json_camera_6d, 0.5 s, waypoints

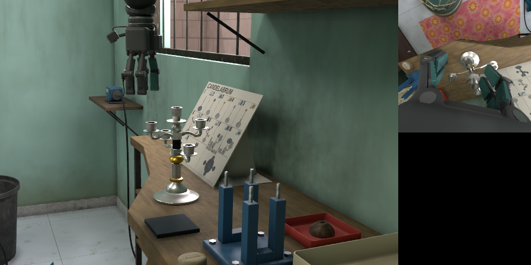R -141 -113 1233, 0 98 20, 24 -19 95, 80. Camera 1259, 1 -98 -20
{"arm": {"position": [-0.141, -0.113, 1.233], "rotation": [-0.970, -0.044, 0.240, 0.244, -0.194, 0.950], "gripper": 0.080}}

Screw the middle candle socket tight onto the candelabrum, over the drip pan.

{"arm": {"position": [-0.150, -0.112, 1.230], "rotation": [-0.976, -0.047, 0.211, 0.216, -0.191, 0.957], "gripper": 0.080}}
